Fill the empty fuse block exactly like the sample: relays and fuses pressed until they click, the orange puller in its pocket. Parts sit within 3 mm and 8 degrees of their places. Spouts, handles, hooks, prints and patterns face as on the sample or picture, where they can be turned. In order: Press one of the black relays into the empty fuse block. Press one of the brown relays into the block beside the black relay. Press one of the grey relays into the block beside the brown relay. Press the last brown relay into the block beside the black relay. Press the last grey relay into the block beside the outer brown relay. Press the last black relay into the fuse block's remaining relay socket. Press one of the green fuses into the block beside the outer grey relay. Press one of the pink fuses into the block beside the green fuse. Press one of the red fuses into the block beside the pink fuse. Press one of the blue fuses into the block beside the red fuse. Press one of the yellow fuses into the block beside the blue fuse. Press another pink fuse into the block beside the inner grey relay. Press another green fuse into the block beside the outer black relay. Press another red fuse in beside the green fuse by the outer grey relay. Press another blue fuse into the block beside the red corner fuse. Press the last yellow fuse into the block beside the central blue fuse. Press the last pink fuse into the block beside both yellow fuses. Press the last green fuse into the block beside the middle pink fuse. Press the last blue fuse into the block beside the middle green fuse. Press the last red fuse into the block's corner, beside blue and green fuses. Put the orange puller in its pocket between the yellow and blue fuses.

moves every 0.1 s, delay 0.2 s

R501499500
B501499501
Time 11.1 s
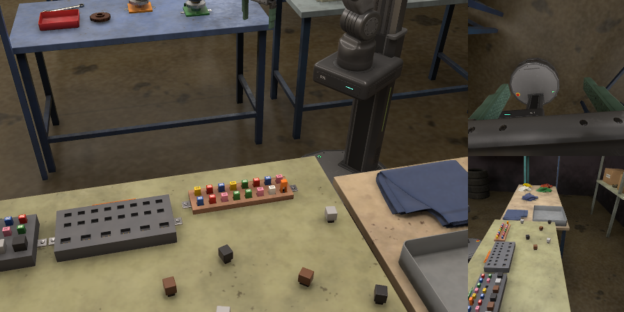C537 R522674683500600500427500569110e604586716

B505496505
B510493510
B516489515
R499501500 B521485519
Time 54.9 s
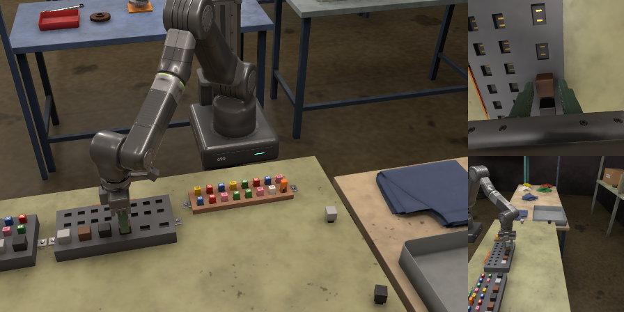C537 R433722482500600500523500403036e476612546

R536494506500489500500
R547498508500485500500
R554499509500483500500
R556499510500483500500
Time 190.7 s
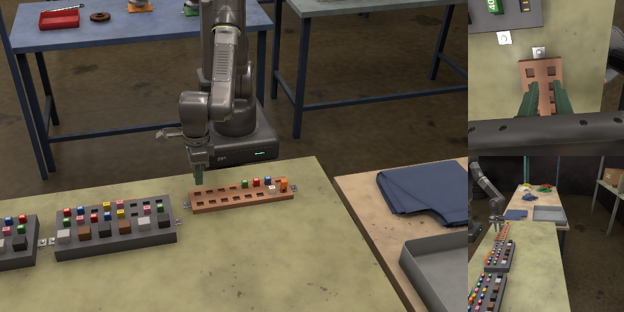C537 R483720523500600501477499597021e501590578

R550509516
R543513514
R533514511
R520510506
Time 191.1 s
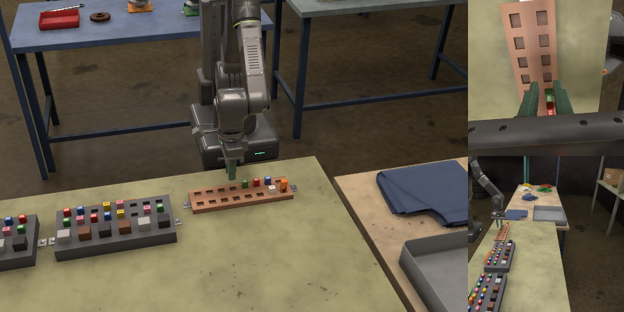C537 R501723529500600501477499597021e507588582

R510505503
R503502501
hold
R500500500
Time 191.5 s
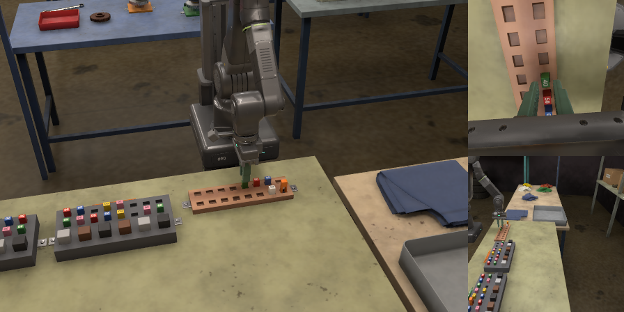C537 R509727532500600501477499597021e512589580

hold
R500500501499500500500
hold
hold
R500501500
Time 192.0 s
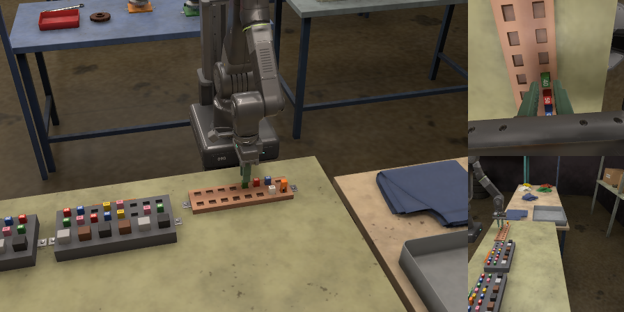C537 R509727532500600500477500597021e512589580

R499504500
R499508500
R500510500
R500510500
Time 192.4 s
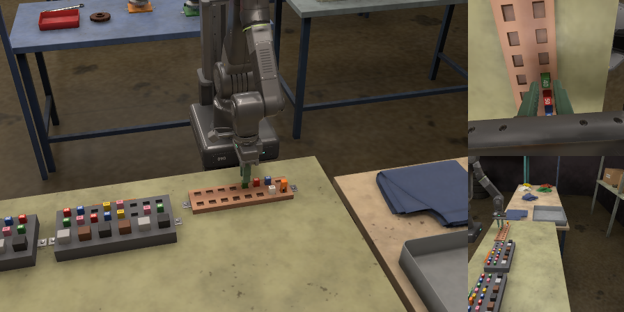C537 R509728532500600500477500597021e512590579

R500508501500500500479
R500505501
R500502501
hold
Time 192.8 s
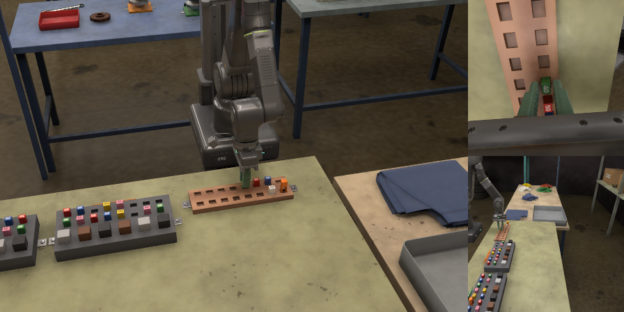C537 R509732532500600500477500597021e513591575

hold
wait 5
R499500500
hold
R499501500
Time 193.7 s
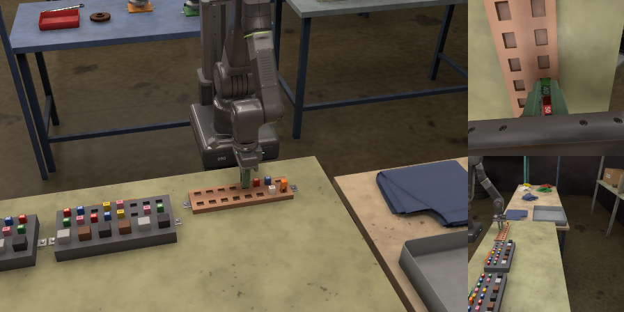C537 R509732532500600500477500597012e513592574

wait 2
R499498500
R499494500
R498486500500498500500
R495478499500495500500
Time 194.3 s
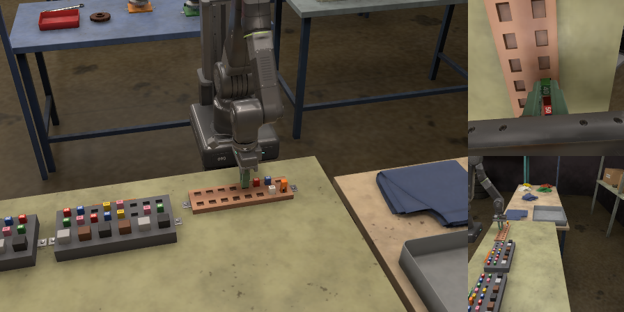C537 R509732531501600500478500597012e513592574

R488475497500487500500
R481477495500478500500
R473485492500468500500
R467493489500460500500
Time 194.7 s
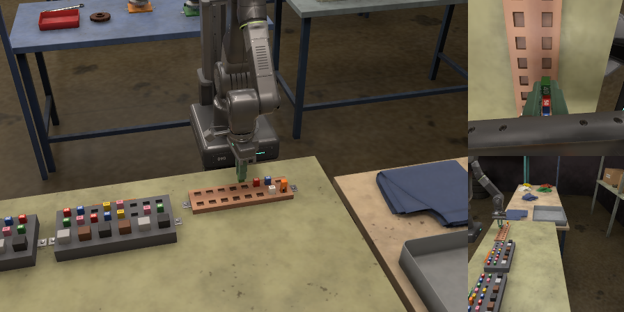C537 R504722530501600500459500591012e509588583

R463499488500456500500
R462500487500455501500
R463500488500454501500
R463500488499454500500
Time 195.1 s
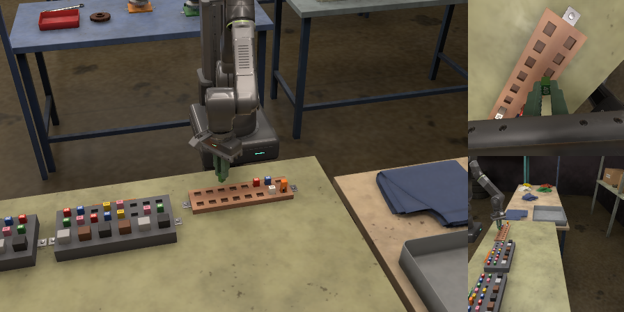C537 R491720526501600501418500557012e504588581

R463500488499454500500
R462499488500454501500
R463499488500454501500
R463500488500455500500
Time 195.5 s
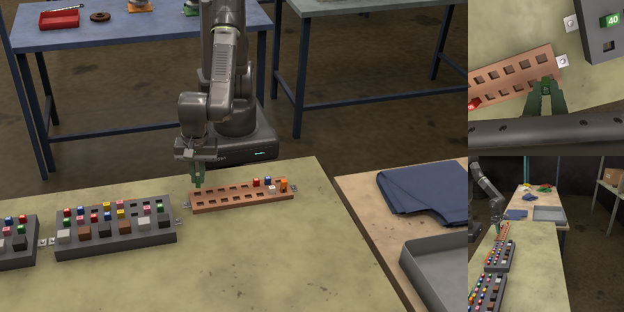C537 R475720520500600500400500493012e498591575

R463500489500455500500
R463499489499454500500
R463499489499454500500
R463500488499454501500
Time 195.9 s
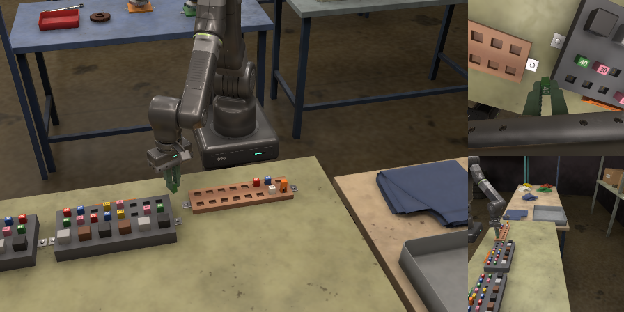C537 R456720514500600500433501426012e489594568

R464502488500455501500
R466503489500457500500
R471505491499464500500
R478507493499472501500
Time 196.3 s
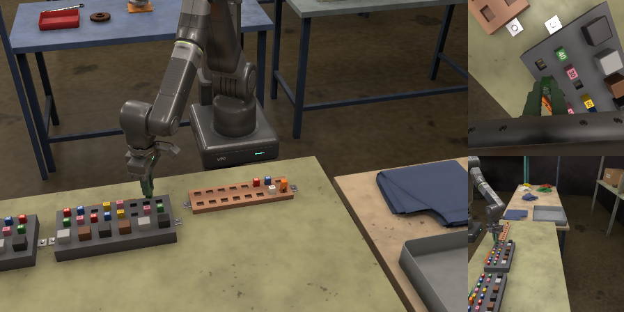C537 R442721509500600500485500401012e483598564

R487506496500482501500
R494503499500491500500
hold
R500499501500499500500
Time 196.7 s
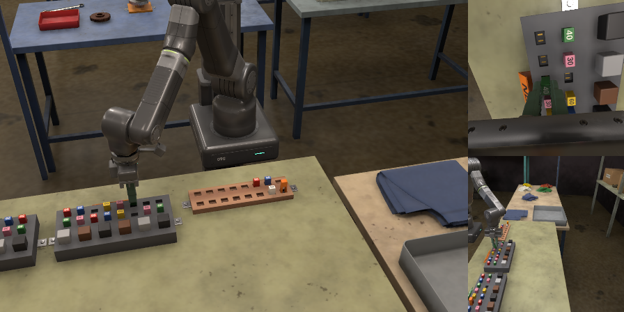C537 R434724506500600500521500402012e477602559

R501499501
hold
hold
hold
hold
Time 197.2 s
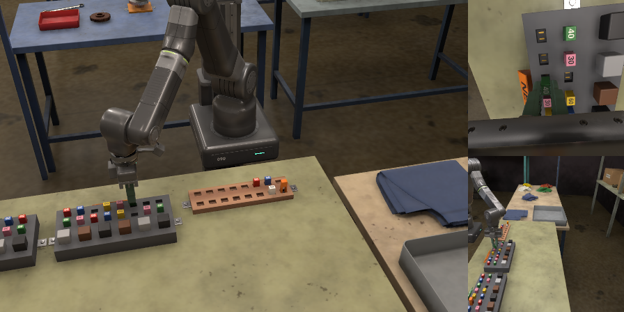C537 R433724506500600500522500403012e476602559

R502499502
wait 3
R501500500
R500502500
R500505501
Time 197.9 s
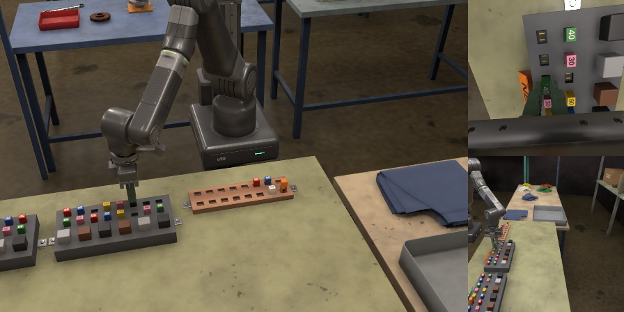C537 R434724506500600500522500402012e476602559

R501508501
R501509501
R501512501
R501514501
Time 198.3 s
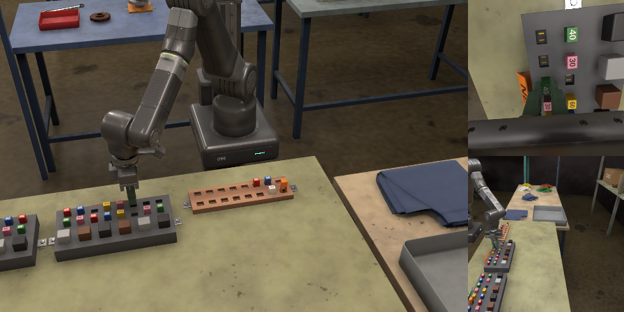C537 R434726506500600500522500403012e476603558

R501517501500500500500
R501516500
R501516500
hold
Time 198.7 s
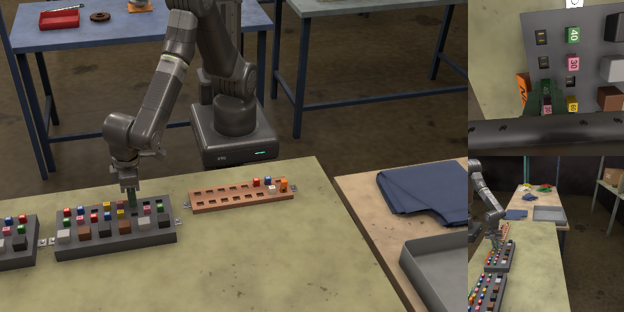C537 R434728506499600500522500403012e475604557

hold
R500511501
R500506501
R501503501
R501501500500500500510
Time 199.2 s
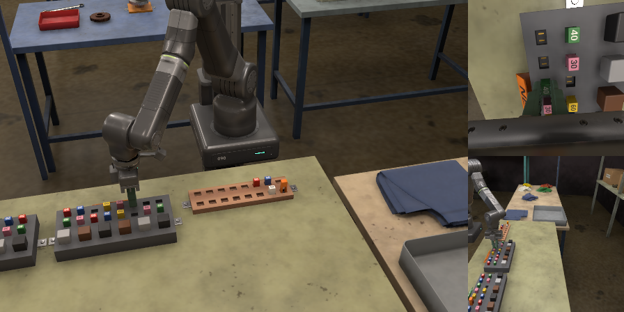C537 R434728506499600500522500403012e475604557

R501501500500500500509
hold
hold
R501498501
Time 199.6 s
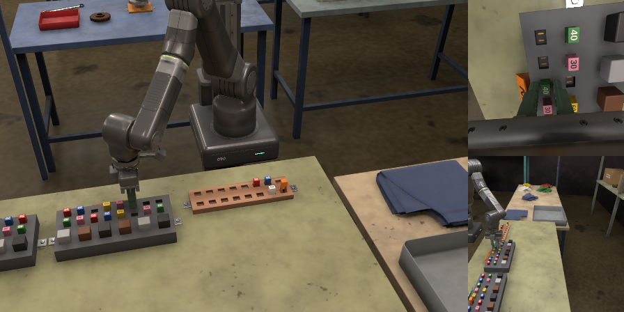C537 R434728506499600500522500403022e475604557

R501496502
R501494502
R501490502
R504486502
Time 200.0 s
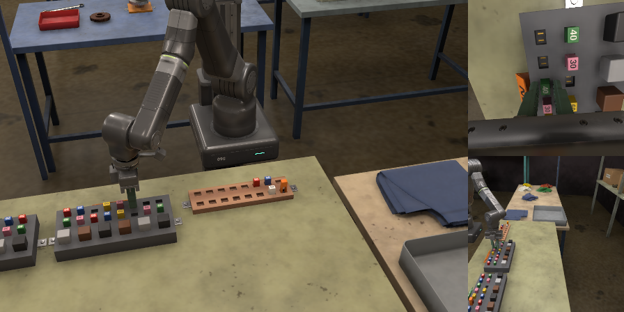C537 R434727506500600500522500403021e475603557

R512487504
R522491507
R534495511
R544498515
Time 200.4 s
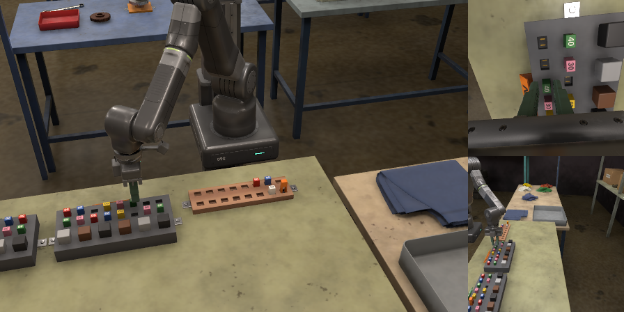C537 R438722508499600500522500403021e479600561

R550499517
R553499518
R553500518
R554500518
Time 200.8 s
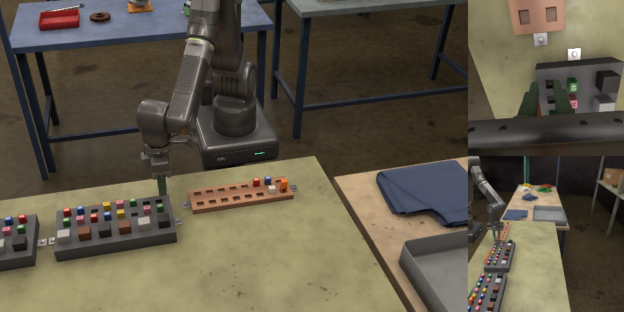C537 R456722513499600500522500403021e487596566

R554500517
R554499518
R553499518
R553499518
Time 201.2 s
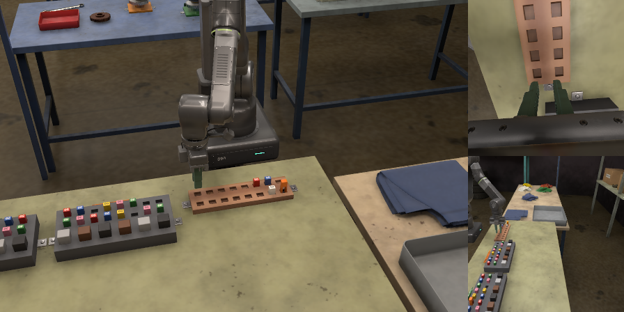C537 R482722521499600500522500403021e501590576

R553500517
R553501516
R553503516
R551506516
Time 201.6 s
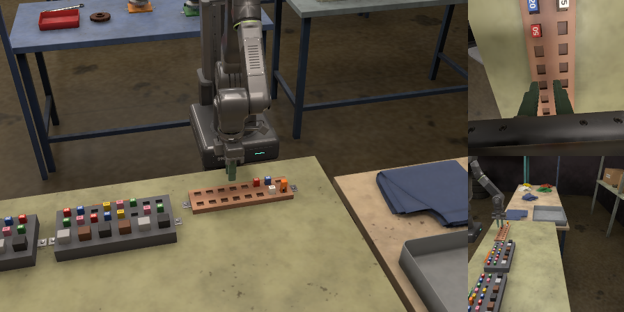C537 R502722528499600500522500403021e507588582

R543509514
R533510511
R520508506
R509505502
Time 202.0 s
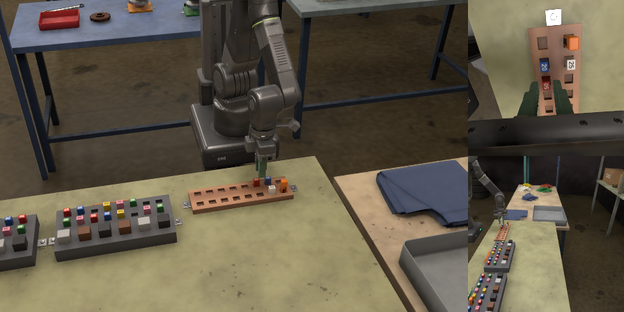C537 R523725535499600499522500403021e517589584

R503502500
hold
hold
hold
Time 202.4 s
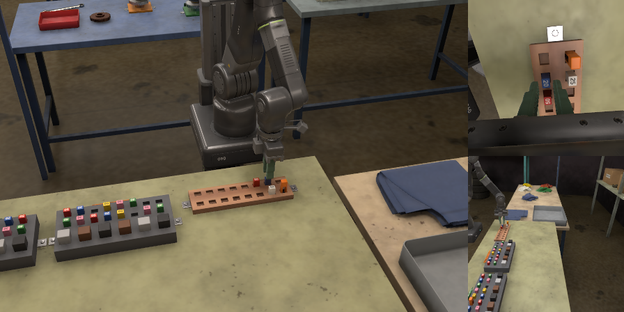C537 R526727535500600500522500403021e519589583

hold
hold
R499500500
hold
R499500500
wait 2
R500501501
R500503501
R499506501
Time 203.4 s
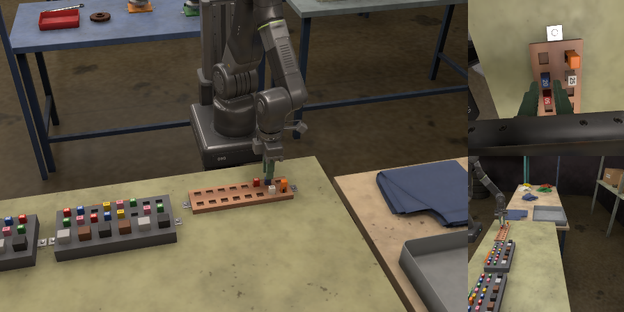C537 R526727535500600500522500403021e519589583

R499508501
R500510500
R500510500500500500479
R500507501
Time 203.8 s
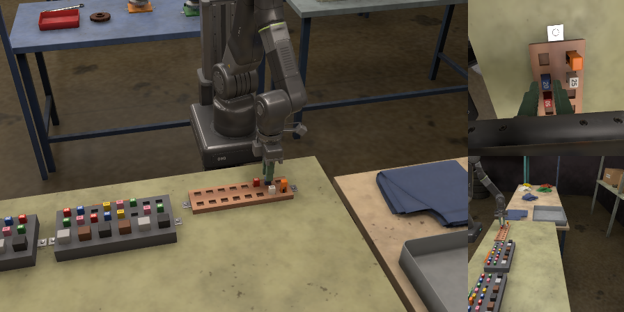C537 R525729535500600500522500403021e520590581

R499503501
hold
hold
R500500500
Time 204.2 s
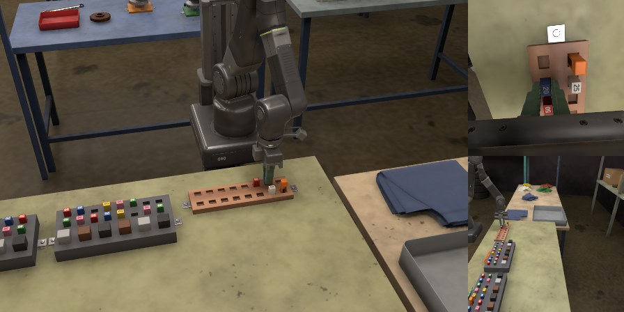C537 R526732535500600500522500403012e521591578

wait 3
R500498501
R500494501
R499485501
R498478500
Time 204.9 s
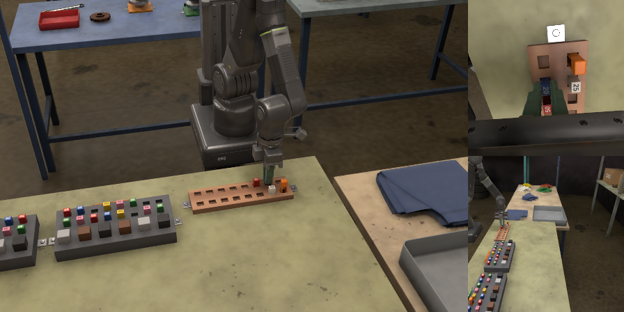C537 R526732535500600500522500403012e521591578

R493476498
R486478496
R474485492
R463493489
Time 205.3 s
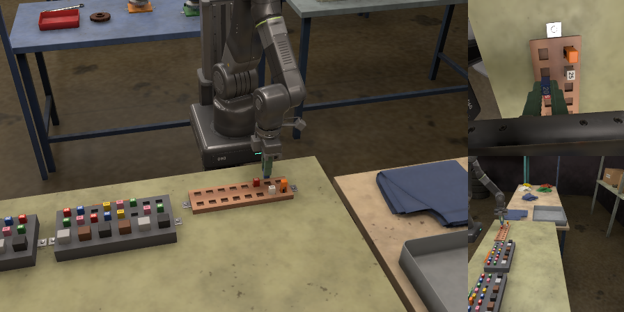C537 R523722534500600500522500403012e515588587

R455498486
R452500485
R450500484
R449500484
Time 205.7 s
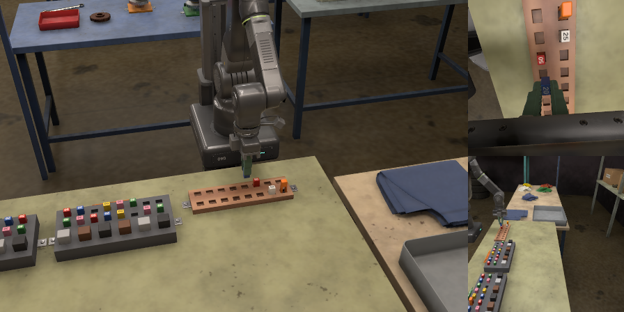C537 R505720529500600500522500403012e509588584

R449500484
R450500484
R450500484
R450500484
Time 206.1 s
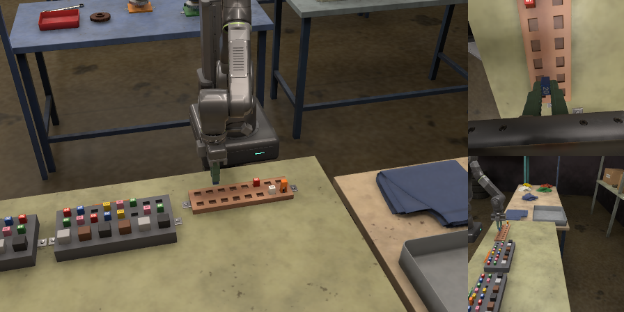C537 R486720523500600500522500403012e503589579

R450500484
R450501484
R451502485
R453503486
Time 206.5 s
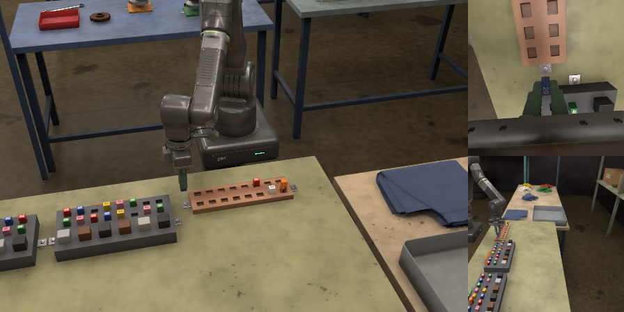C537 R464720515500600500522500403012e494592572

R461506488
R470507491
R482506495
R492503498
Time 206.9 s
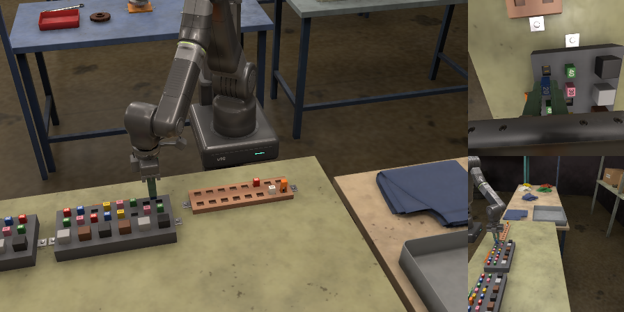C537 R445722509500600500522500403012e484597564

R498500500
hold
hold
R501500501
hold
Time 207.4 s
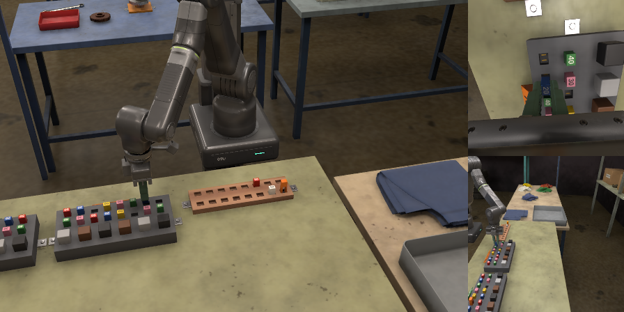C537 R441724508499600500522500403012e481600561

hold
R502499502
hold
R502499501
hold
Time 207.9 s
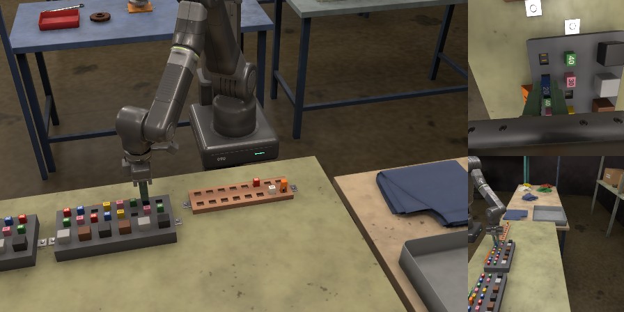C537 R442724508500600500522500403012e481600561

hold
R501500501
R501502501
R501505501
R501508501
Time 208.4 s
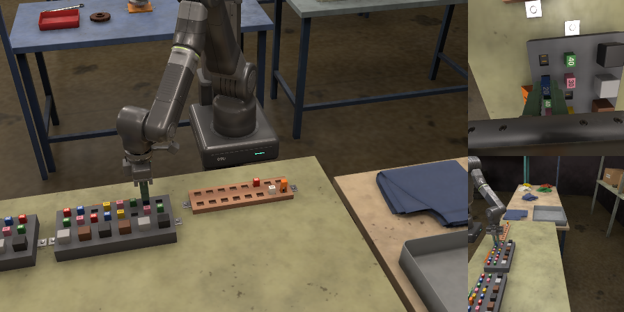C537 R442724508499600500522500403012e481600561

R500510501
R501513501
R501514501
R501517501
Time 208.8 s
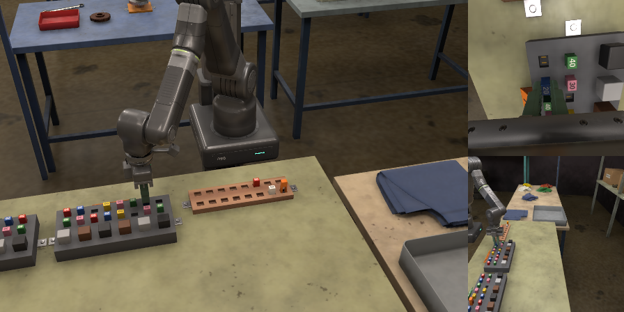C537 R442726508499600500522500403012e480601560

R501519501
R501516501
hold
hold
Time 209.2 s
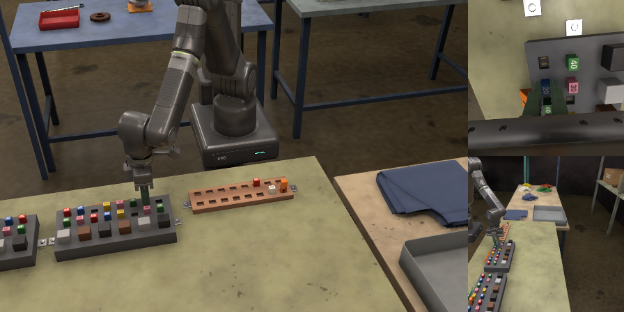C537 R442728508499600499522499403012e480601558

R501511501
R501506501
R501503501
R501501501500500500510
R501501501500500500509
hold
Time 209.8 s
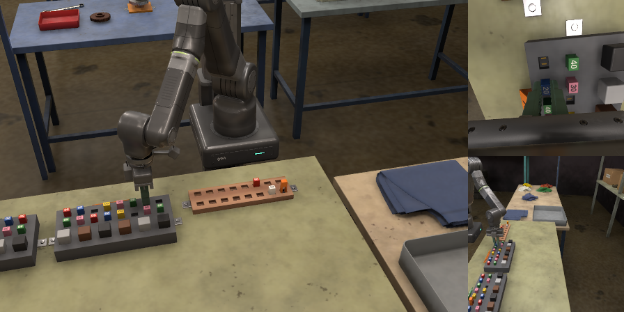C537 R442728508499600499522500403012e480601559

hold
hold
R500497501
R501494501
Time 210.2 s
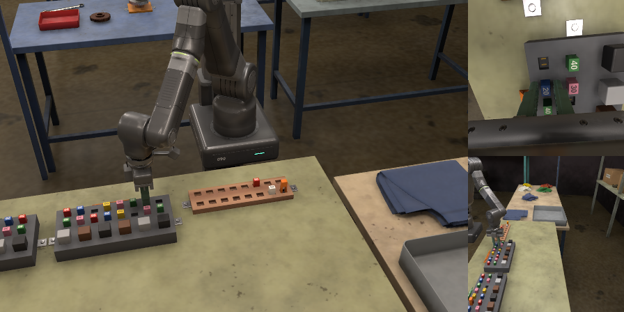C537 R442728508499600500522500403021e480601559

R502489501
R504486502
R511487505
R520491508
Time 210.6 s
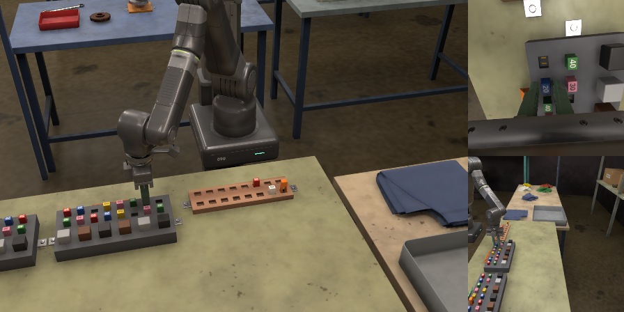C537 R442725508499600499522500403021e481599561

R532495511
R542498514
R548499517
R549500518
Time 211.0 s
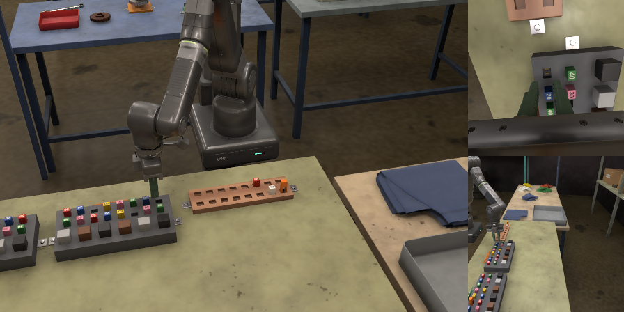C537 R450722511499600499522500403021e486596565

R550500518
R550500517
R550499517
R550499517
